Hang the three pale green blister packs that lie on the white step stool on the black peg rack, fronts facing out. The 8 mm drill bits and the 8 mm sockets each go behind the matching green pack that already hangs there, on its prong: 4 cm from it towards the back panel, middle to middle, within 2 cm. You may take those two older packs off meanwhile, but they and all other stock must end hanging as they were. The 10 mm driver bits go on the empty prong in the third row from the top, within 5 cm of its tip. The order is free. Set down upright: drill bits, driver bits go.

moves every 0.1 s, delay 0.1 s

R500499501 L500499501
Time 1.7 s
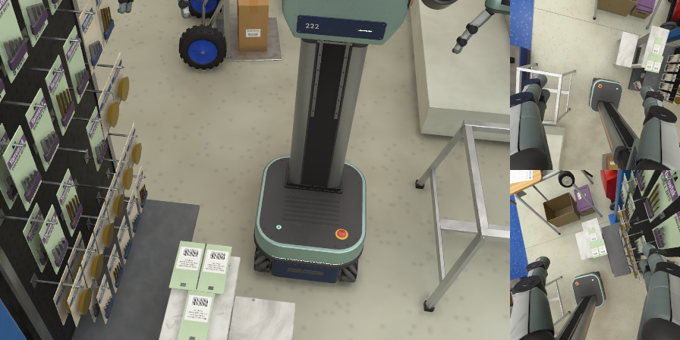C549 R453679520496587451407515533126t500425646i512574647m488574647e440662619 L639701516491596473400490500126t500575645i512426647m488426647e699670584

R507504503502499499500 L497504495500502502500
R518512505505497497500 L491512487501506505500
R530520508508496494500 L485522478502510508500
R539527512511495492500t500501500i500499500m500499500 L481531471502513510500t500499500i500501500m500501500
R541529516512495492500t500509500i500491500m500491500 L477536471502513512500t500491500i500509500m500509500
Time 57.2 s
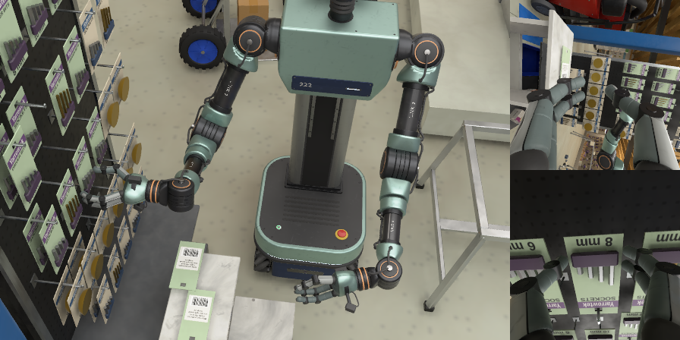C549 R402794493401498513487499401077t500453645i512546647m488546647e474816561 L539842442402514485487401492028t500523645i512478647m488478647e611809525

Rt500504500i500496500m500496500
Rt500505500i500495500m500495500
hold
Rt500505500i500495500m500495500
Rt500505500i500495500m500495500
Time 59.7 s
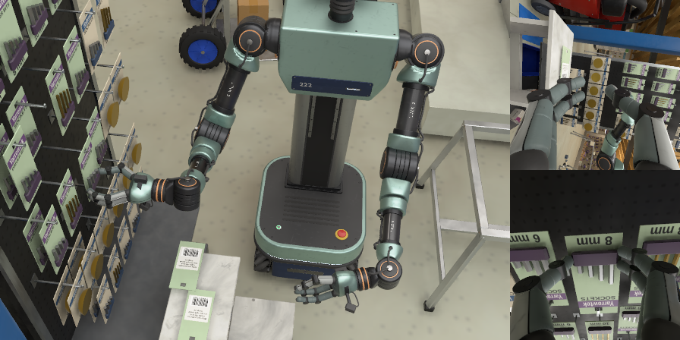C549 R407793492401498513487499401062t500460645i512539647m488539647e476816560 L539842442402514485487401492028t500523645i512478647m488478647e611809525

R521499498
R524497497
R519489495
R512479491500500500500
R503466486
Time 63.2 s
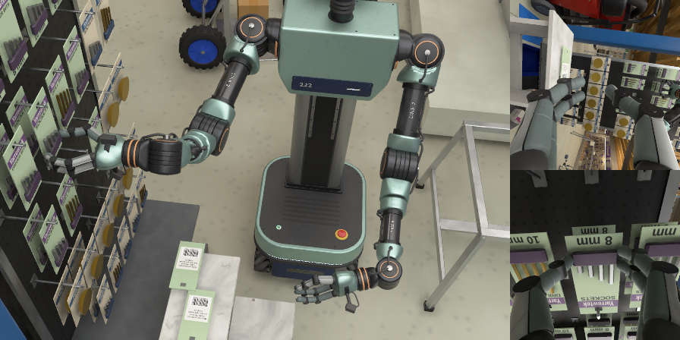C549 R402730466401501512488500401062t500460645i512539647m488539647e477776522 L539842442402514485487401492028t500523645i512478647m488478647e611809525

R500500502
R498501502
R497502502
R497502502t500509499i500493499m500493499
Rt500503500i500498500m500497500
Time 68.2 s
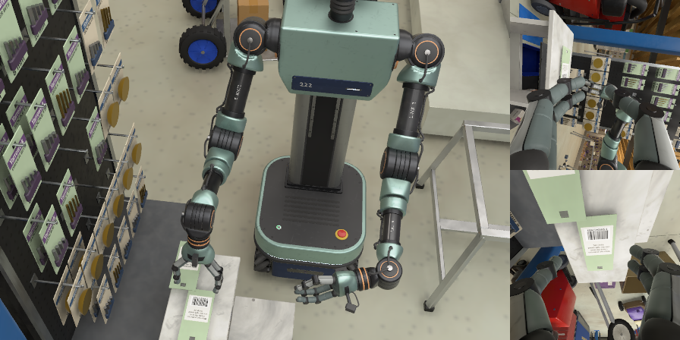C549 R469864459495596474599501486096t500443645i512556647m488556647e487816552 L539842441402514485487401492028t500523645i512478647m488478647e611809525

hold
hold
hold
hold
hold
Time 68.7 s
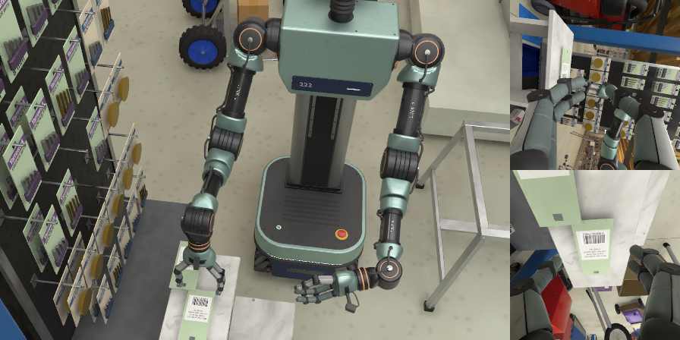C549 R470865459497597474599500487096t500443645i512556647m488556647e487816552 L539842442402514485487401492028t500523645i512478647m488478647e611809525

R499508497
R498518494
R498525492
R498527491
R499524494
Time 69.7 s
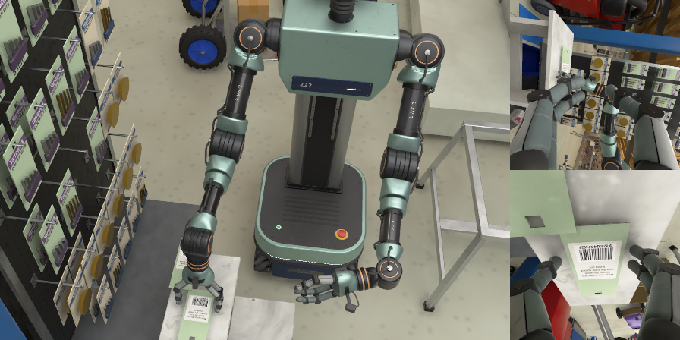C549 R469883454497597474599500486096t500443645i512556647m488556647e488812546 L539842442402514485487401492028t500523645i512478647m488478647e611809525

hold
R501499501t500506500i500496500m500496500
Rt500514500i500488500m500488500
Rt500513500
Rt500508500i500488500m500488500
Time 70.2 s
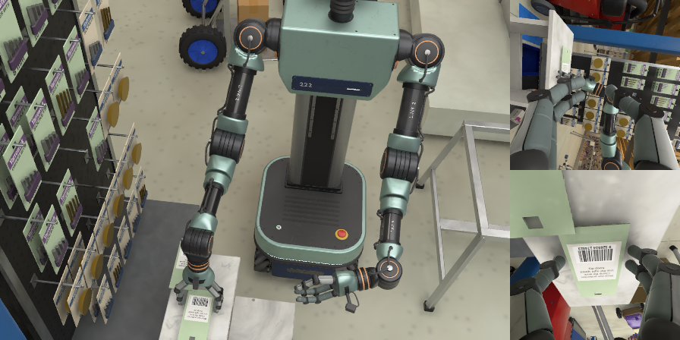C549 R469883454497597474599500487082t500451646i512551647m488549647e488812546 L539842442402514485487401492028t500523645i512478647m488478647e611809525

Rt500492500i500499500m500501500
Rt500495500i500498500m500498500
Rt500501500i500497500m500497500
Ri500496500m500495500
Rt500507500i500493500m500493500
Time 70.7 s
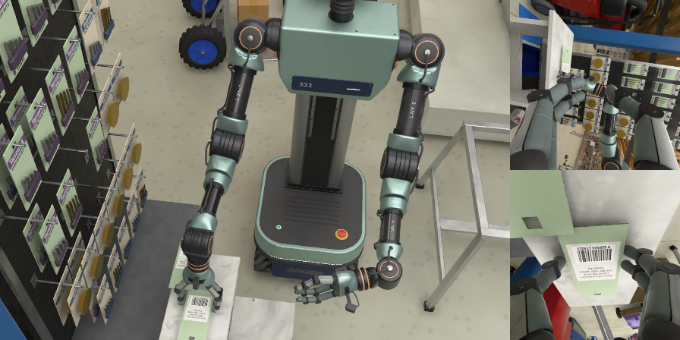C549 R469883454497597474599500486078t500451646i512546646m488545647e488812546 L539842442402514485487401492028t500523645i512478647m488478647e611809525

Ri500493500m500493500
Rt500506500i500493500m500493500
Rt500506500i500493500
R500499500t500507500
R499499496
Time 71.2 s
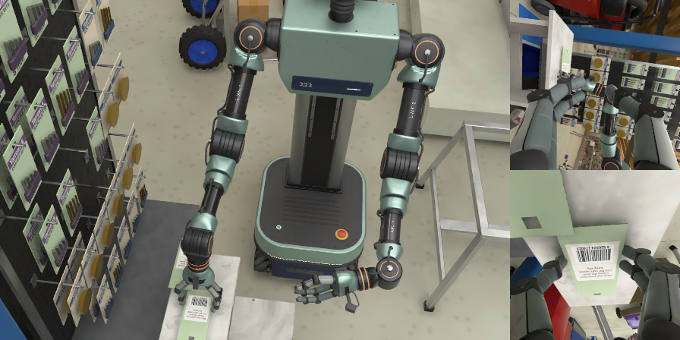C549 R469883454497597474599500486075t500451646i512544647m488543647e488812546 L539842442402514485487401492028t500523645i512478647m488478647e611809525

R499499492
R501499492
R505499496
R512499498
R521499499
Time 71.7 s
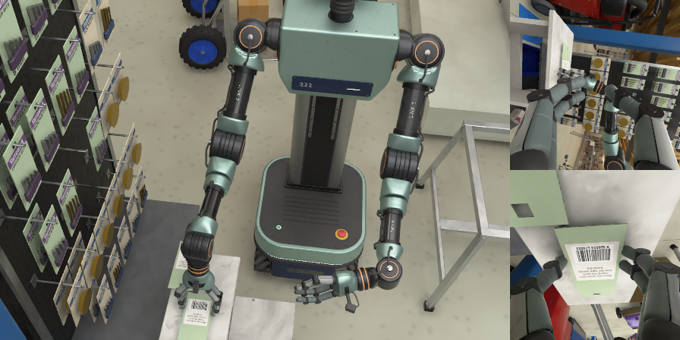C549 R470883451497597474599500487075t500451646i512544647m488543647e490810542 L539842442402514485487401492028t500523645i512478647m488478647e611809525

R527499499
R529500500
R528500499
R524499500
R515499500
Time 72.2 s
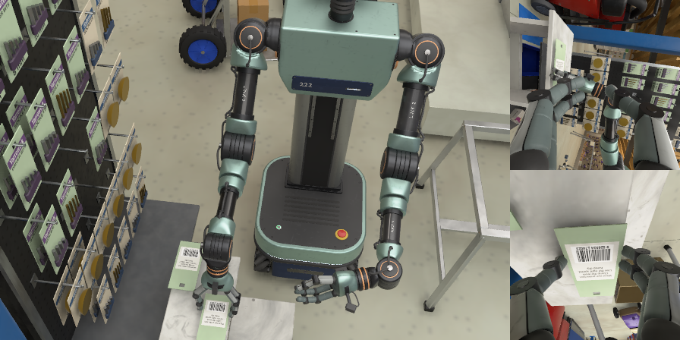C549 R484883450496597474599500486075t500451646i512544647m488543647e498812543 L539842442402514485487401492028t500523645i512478647m488478647e611809525

hold
hold
hold
R501499510
R502499519
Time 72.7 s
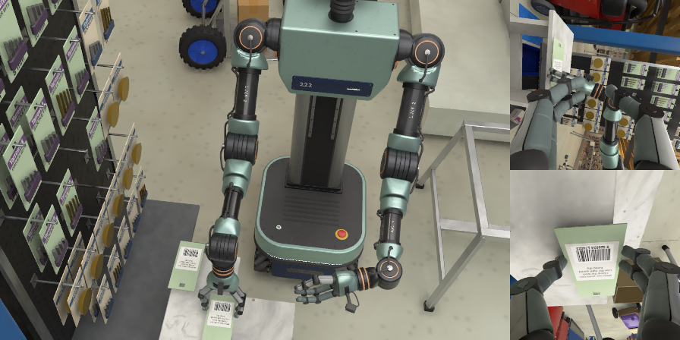C549 R486883450497597474599500486075t500451646i512544647m488542647e499812543 L539842442402514485487401492028t500523645i512478647m488478647e611809525

R504500529
R504500535
R505500539
R505500541
R505500540
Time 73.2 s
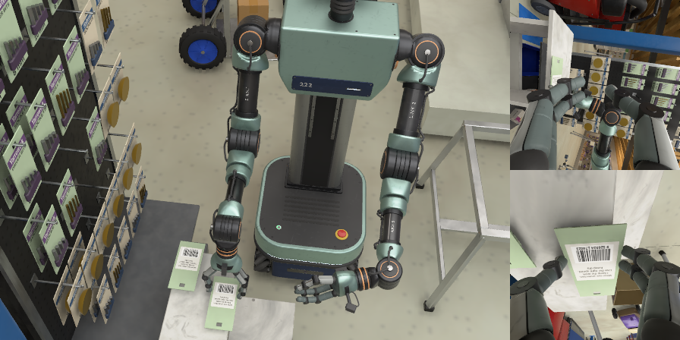C549 R488883467497596474599500486075t500451646i512544647m488542647e501822559 L539842442402514485487401492028t500523645i512478647m488478647e611809525

R505500540
R505500541
R505500540
R504500534
R504500527t500505500i500496500m500496500
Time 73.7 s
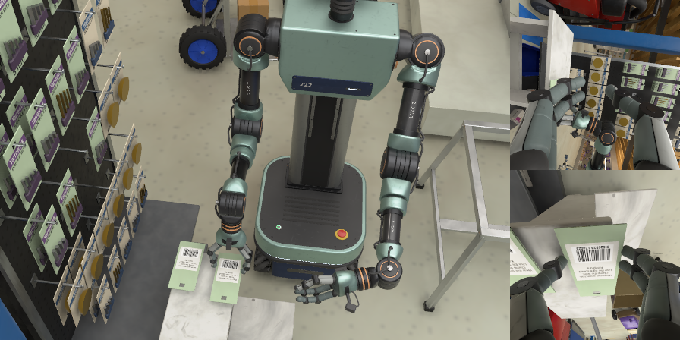C549 R491883488496596474599500486075t500451646i512544647m488542647e503828580 L539842442402514485487401492028t500523645i512478647m488478647e611809525

R502500515t500502500i500499500m500499500 L500499501
R501500505t500499500i500501500m500501500
Rt500498500i500502500m500502500
Rt500497500i500503500m500503500
Rt500496500i500505500m500504500
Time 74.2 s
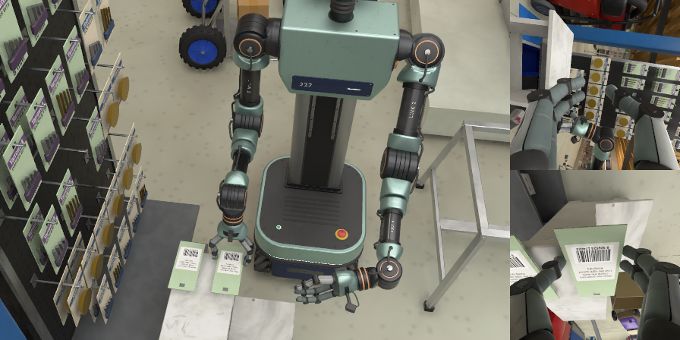C549 R491883493497597474599500486079t500449646i512546647m488545647e503829587 L539842442402514485487401492028t500523645i512478647m488478647e611809525

Rt500496500i500506500m500508500
Rt500499500m500506500
hold
hold
Rt500501500
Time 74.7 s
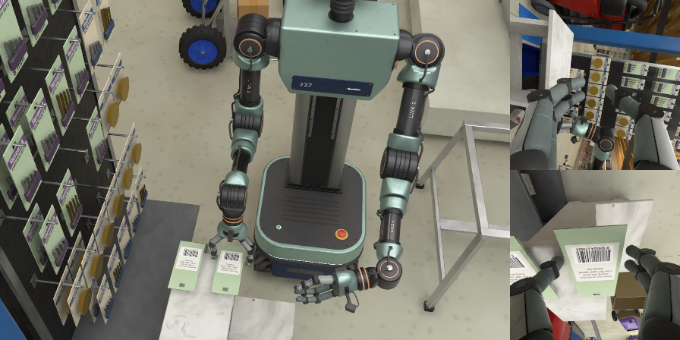C549 R491883493497597474599500486088t500447646i512551647m488551647e503829587 L539842442402514485487401492028t500523645i512478647m488478647e611809525

hold
hold
hold
R500486501
R500475501499501500500
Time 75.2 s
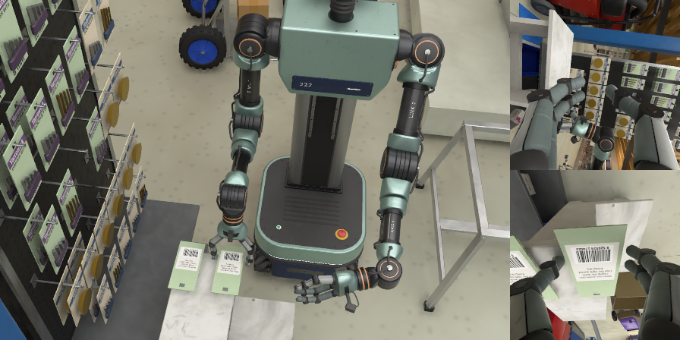C549 R491881493497597474599500486087t500447646i512551647m488551647e503829587 L539842442402514485487401491028t500523645i512478647m488478647e611809525

R500477503495506500500
R499486506490511499500
R499493508488513497500
R499496509487513496500t500504500i500496500m500497500
R499495509487514496500t500512500i500488500m500489500
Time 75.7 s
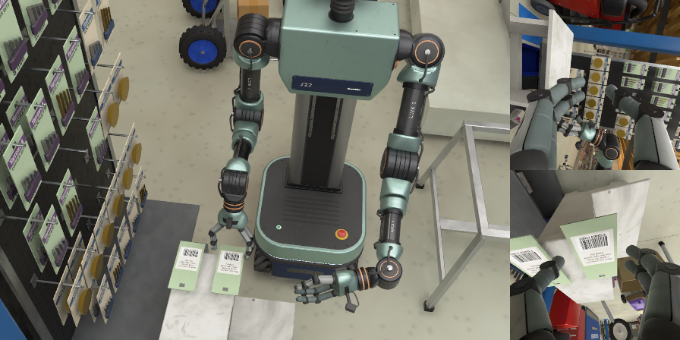C549 R491874496494591459595493469086t500448646i512551647m488551647e504829598 L539842442402514485487401492028t500523645i512478647m488478647e611809525

R500493509487513495500
R501491508487512495500t500509500i500488500m500489500
R501489509486512494500t500505500i500488500m500489500
R501488509486512493500t500503500i500488500m500488500
R501489508486511493500t500508500i500488500m500488500
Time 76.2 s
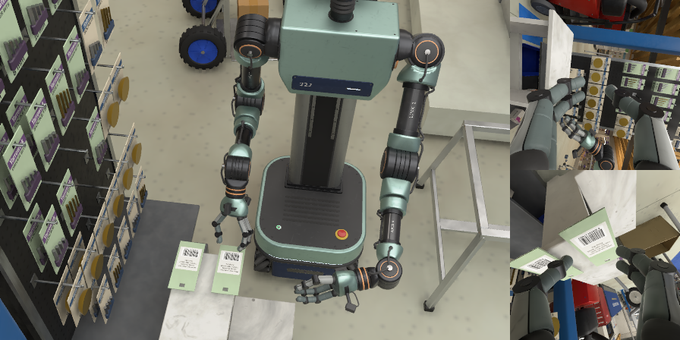C549 R491869499492581442585476454059t500460646i512535647m488537647e505827610 L539842442402514485487401492028t500523645i512478647m488478647e611809525

R502489507486511492500t500512500i500488500m500488500
R502490506486510491500t500512500i500493500m500488500
R502491505487509491500t500512500i500494500m500494500
R502492504487509491500t500501500i500499500m500498500
R503493503486509490500t500504499i500494499m500496499
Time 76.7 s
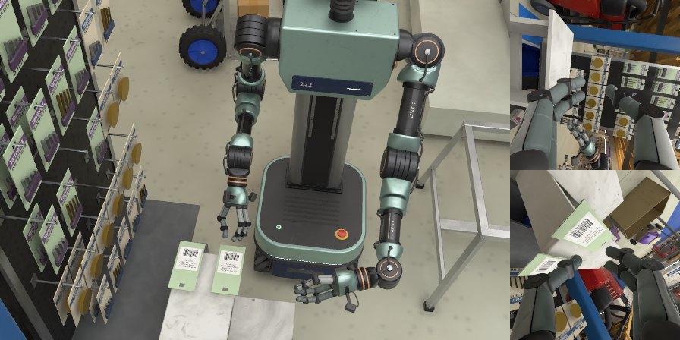C549 R492864502490564424568448448030t500475646i512522647m488522647e506822625 L539842442402514485487401492028t500523645i512478647m488478647e611809525

R502495503486508489500t500504500i500498500m500498500
R502498504486507489500t500504499i500498499m500497499
R502499505487507489500t500506499i500497499m500496499
R502501505486507489500t500501500i500499500m500499500
R501503505486506488500t500503499i500497499m500497499
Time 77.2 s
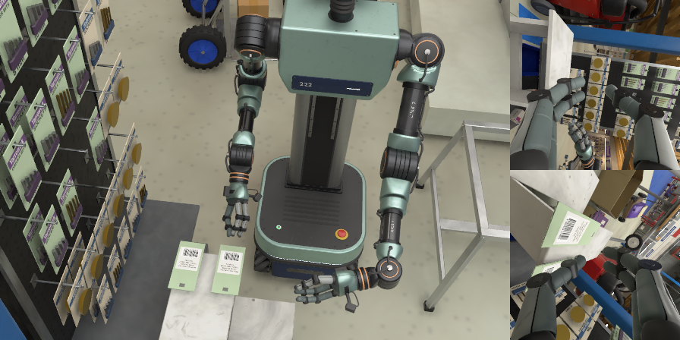C549 R493862503490545411548424456021t500480645i512518646m488518646e507818632 L539842442402514485487401492028t500523645i512478647m488478647e611809525

R501504506486506488500t500500501i500501501m500502501
R501506508486506488500
R501507510486505488500i500502501
R501506512486504488500m500501500
R502505515487504488500
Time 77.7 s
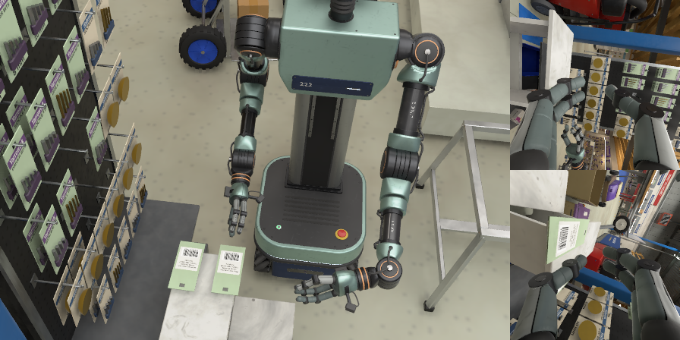C549 R494865507489524403525407474023t500480646i512519647m488519647e508816635 L539842442402514485487401492028t500523645i512478647m488478647e611809525

R502505517487503488500
R502504519486503488500
R502502520486503489500
R502501518489502490500
R501500515492501493500
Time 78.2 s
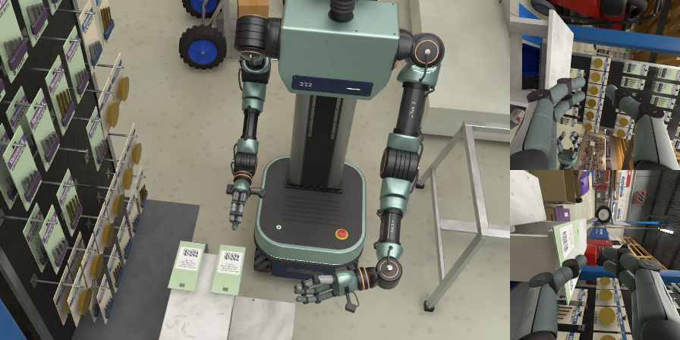C549 R495867517487503401503400496023t500480646i512519647m488519647e510815637 L539842442402514485487401492028t500523645i512478647m488478647e611809525

R500500508496500497500
hold
hold
hold
R500511498
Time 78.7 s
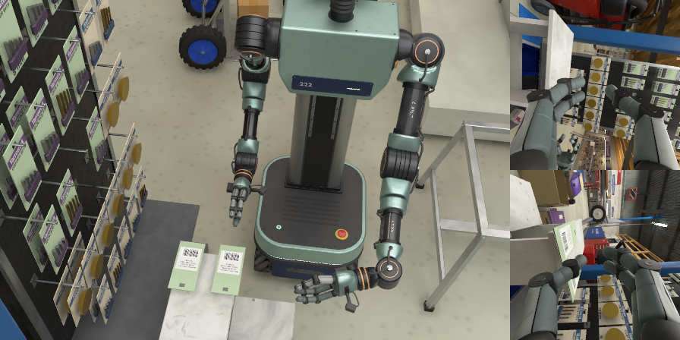C549 R495867519487500401500400500023t500480646i512519647m488519647e510815637 L539842442402514485487401492028t500523645i512478647m488478647e611809525

R499525496499500499500
R498532494
R498533492
R498527486
R497519481
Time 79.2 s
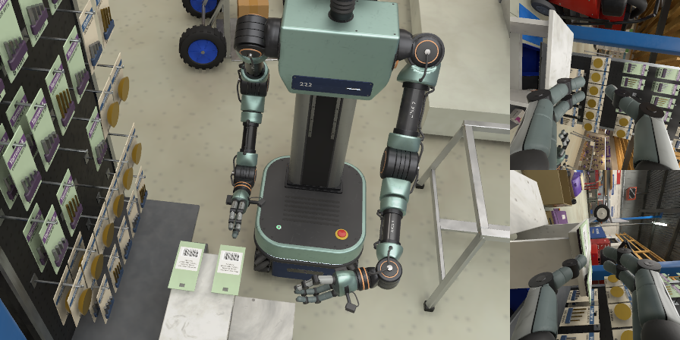C549 R494881516487499401499400501023t500480646i512519647m488519647e509821627 L539842442402514485487401492028t500523645i512478647m488478647e611809525

R497510479
R497503479
R497499479
R498499481
R499499489
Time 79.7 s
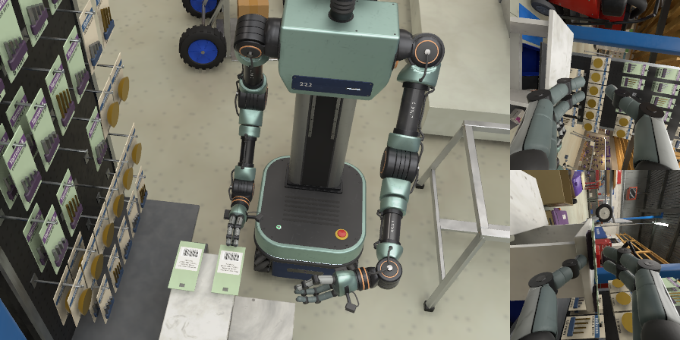C549 R492885504487499401499400501023t500480646i512519647m488519647e507826615 L539842442402514485487401492028t500523645i512478647m488478647e611809525

hold
hold
Rt500505500i500495500m500496500
Rm500495500
Rt500505500i500495500m500495500
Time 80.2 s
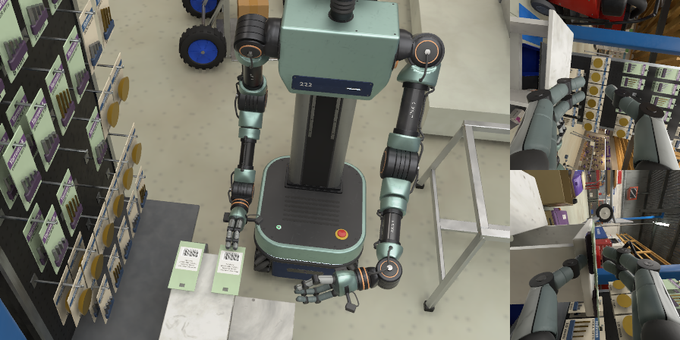C549 R492885502487500401499400500017t500483646i512516647m488517647e507826613 L539842442402514485487401492028t500523645i512478647m488478647e611809525

Rt500506500i500494500m500495500
Rt500506500i500495500m500495500
Rt500506500i500494500m500495500
Rt500501500i500494500m500495500
Ri500494500m500495500
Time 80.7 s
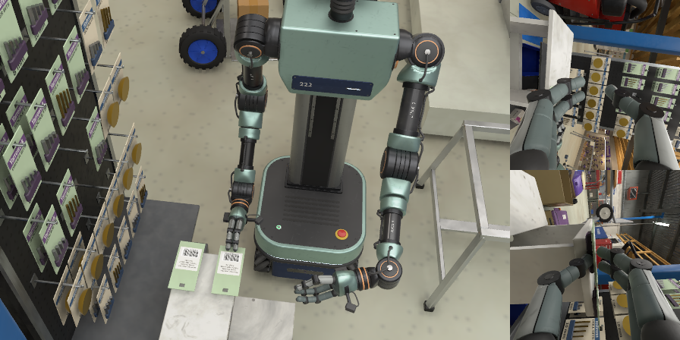C549 R492885503487500401499400500004t500490646i512510647m488511647e507826613 L539842442402514485487401492028t500523645i512478647m488478647e611809525

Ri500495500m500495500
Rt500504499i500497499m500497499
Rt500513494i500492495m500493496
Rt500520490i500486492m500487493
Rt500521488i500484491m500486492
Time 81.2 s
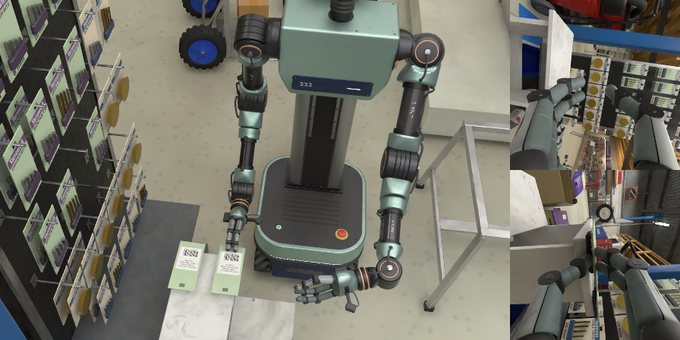C549 R492885503487500401499400500000t500490645i512505646m488506646e507826613 L539842442402514485487401492028t500523645i512478647m488478647e611809525

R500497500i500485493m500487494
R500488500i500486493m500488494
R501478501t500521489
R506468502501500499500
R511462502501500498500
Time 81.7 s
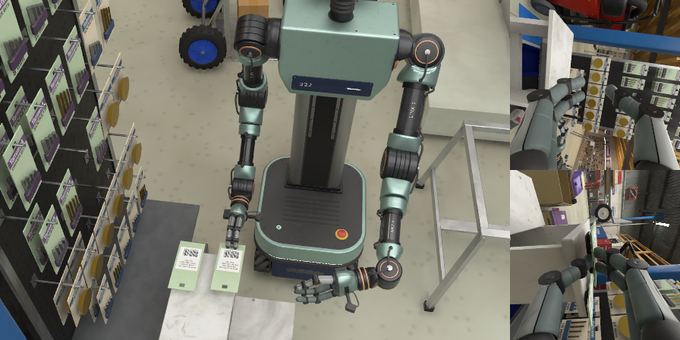C549 R493877503487501401499400499000t500492645i512505646m488506645e508824620 L539842442402514485487401492028t500523645i512478647m488478647e611809525

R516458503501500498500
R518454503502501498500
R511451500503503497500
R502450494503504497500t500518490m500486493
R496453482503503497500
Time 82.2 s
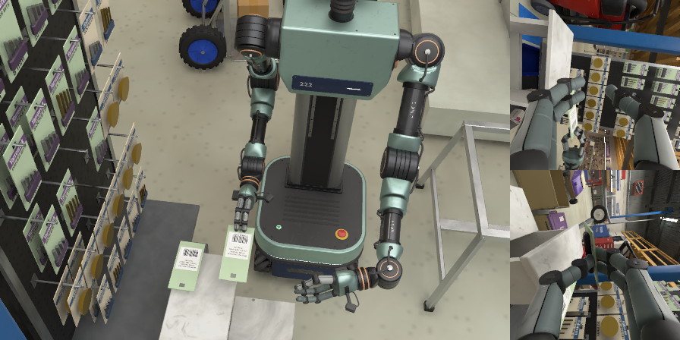C549 R499853502483507402494400494000t500493644i512505646m488506646e519817632 L539842442402514485487401492028t500523645i512478647m488478647e611809525

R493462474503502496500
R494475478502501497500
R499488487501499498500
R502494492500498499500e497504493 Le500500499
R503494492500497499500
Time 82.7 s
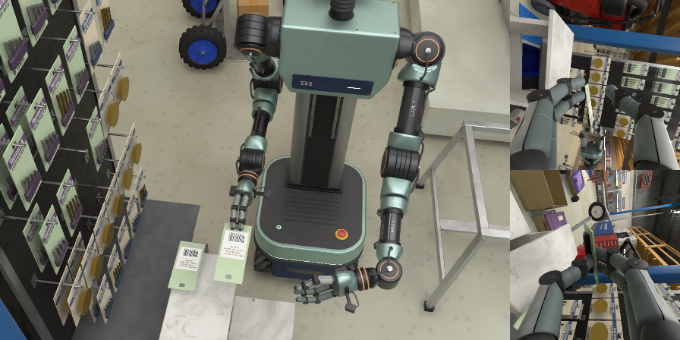C549 R496841493482512402489401490000t500493644i512505646m488506646e520818627 L539841441402514485487401492028t500523645i512478647m488478647e611806524

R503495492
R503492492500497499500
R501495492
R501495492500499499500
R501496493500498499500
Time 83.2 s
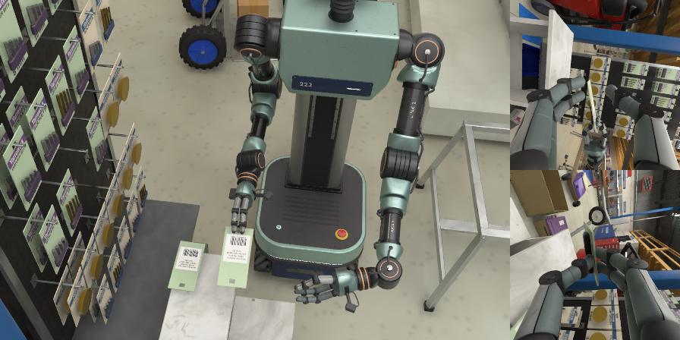C549 R498839488486513402488401489000t500493644i512505646m488506646e519821624 L539842442402514485487401492028t500523645i512478647m488478647e611809525

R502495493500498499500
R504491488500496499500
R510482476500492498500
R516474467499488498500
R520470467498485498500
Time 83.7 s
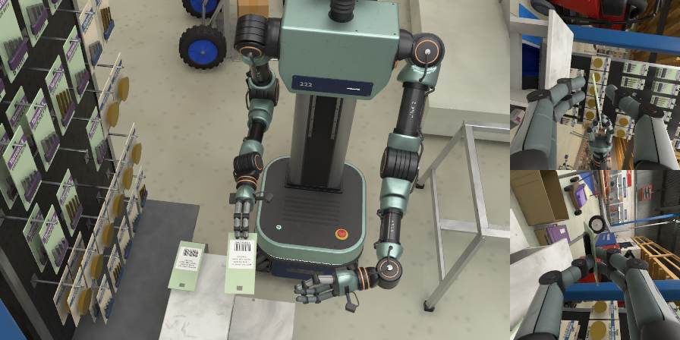C549 R502832478498513401486402487000t500493644i512505646m488506646e516825614 L539842442402514485487401492028t500523645i512478647m488478647e611809525

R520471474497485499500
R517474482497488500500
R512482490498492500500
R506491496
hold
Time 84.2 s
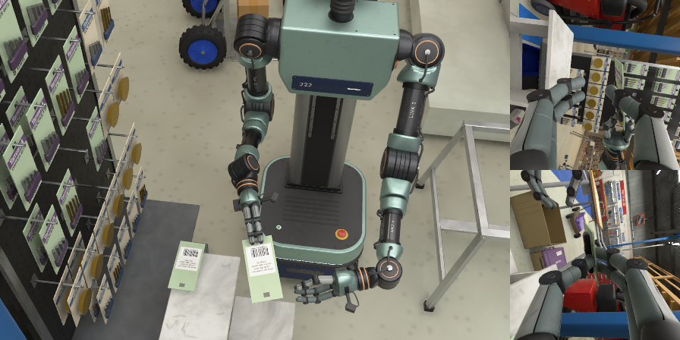C549 R510822469516510402488401488000t500493644i512505646m488506646e512828604 L539842442402514485487401491028t500523645i512478647m488478647e611809525

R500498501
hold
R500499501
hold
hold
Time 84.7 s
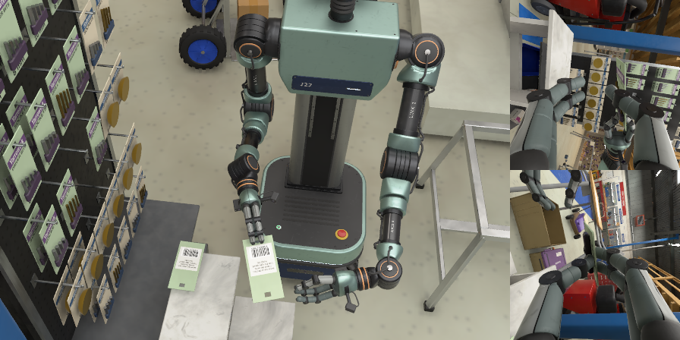C549 R510822469516510402488401488000t500493644i512505646m488506646e512828604 L539842442402514485487401492028t500523645i512478647m488478647e611809525

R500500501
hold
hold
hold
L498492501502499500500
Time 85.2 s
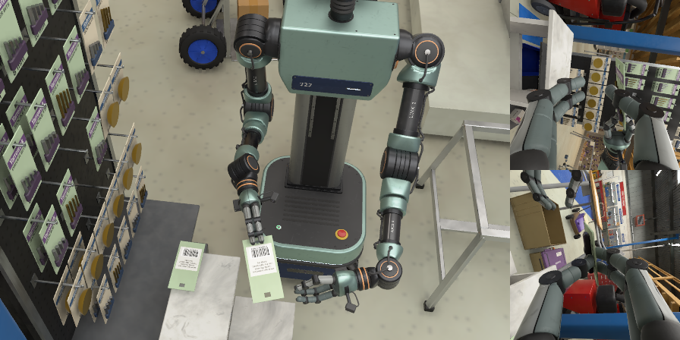C549 R510822469516510402488401488000t500493644i512505646m488506646e512828604 L539842442402514485487401492028t500523645i512478647m488478647e611809525

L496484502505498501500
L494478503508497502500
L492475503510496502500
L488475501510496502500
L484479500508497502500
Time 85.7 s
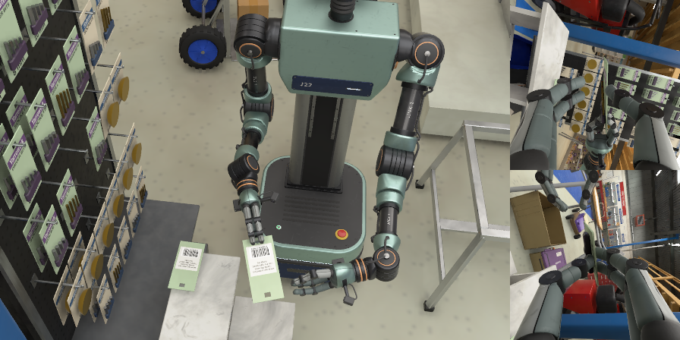C549 R510822469516510402488401488000t500493644i512505646m488506646e512828604 L535831442403514481490403477028t500523645i512478647m488478647e608813530

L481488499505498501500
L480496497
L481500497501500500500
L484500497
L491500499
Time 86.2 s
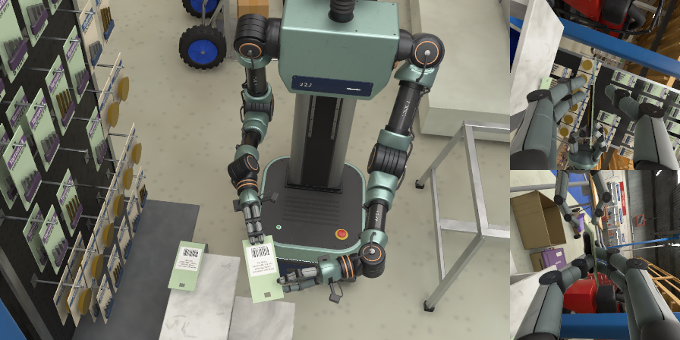C549 R510822469516510402488401488000t500493644i512505646m488506646e512828604 L525829440403514480492405471028t500523645i512478647m488478647e602809528

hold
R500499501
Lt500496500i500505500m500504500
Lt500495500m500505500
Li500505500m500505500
